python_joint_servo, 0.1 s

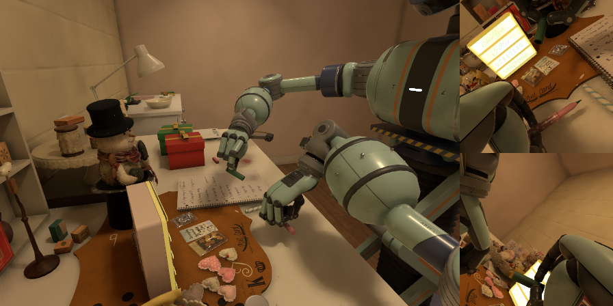R joints 82 52 -97 112 25 1 44, 551 -36 127, 41 55 -73, 21 72 66, 2, tips 18 34 107, 19 56 108, 6 45 63, -10 43 56. L joints 56 25 -72 126 26 -111 87, 453 49 26, 0 0 -100, -99 -17 0, 0, tips 18 -35 105, 19 -56 107, 6 -43 72, -10 -40 64. Torso joints 267. Camera 646 493 379, -17 -92 -35, -98 19 -3
right.servo_j([1.438, 0.905, -1.701, 1.954, 0.441, 0.019, 0.766])
right.gripper.move(0.002)
right.move_thumb(0.018, 0.034, 0.107)
right.move_index(0.019, 0.056, 0.108)
right.move_middle(0.006, 0.045, 0.063)
right.move_ring(-0.010, 0.043, 0.056)
left.servo_j([0.983, 0.441, -1.250, 2.195, 0.454, -1.945, 1.516])
left.gripper.move(0.000)
left.move_thumb(0.018, -0.035, 0.105)
left.move_index(0.019, -0.056, 0.107)
left.move_middle(0.006, -0.043, 0.072)
left.move_ring(-0.010, -0.040, 0.064)
torso.move(0.267)

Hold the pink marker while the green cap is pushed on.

right.servo_j([1.426, 0.899, -1.711, 1.906, 0.478, 0.119, 0.801])
right.gripper.move(0.000)
right.move_thumb(0.017, 0.039, 0.104)
right.move_index(0.020, 0.049, 0.104)
left.servo_j([1.138, 0.405, -1.330, 2.175, 0.601, -2.043, 1.746])
left.move_thumb(0.019, -0.047, 0.099)
left.move_index(0.022, -0.043, 0.100)
left.move_middle(0.006, -0.043, 0.069)
left.move_ring(-0.010, -0.040, 0.061)
